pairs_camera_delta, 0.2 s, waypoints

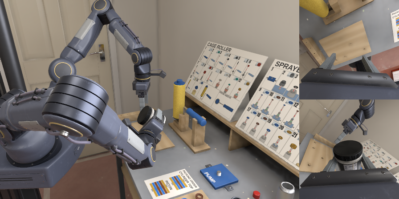R 10 74 866, 16 -40 90, 61 -68 -41, 71. L -25 26 1049, 3 91 40, -14 40 -90, 84. Base. Camera 1424, -3 -92 -40

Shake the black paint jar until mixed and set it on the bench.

R: position x=+0 y=-1 z=+0 rotation rx=+4.8 ry=-10.9 rz=+25.1 grip=-16 | L: position x=+0 y=-1 z=+0 rotation rx=-0.1 ry=-0.3 rz=-0.2 | base forward=+0 left=+0 turn_left=+0.0
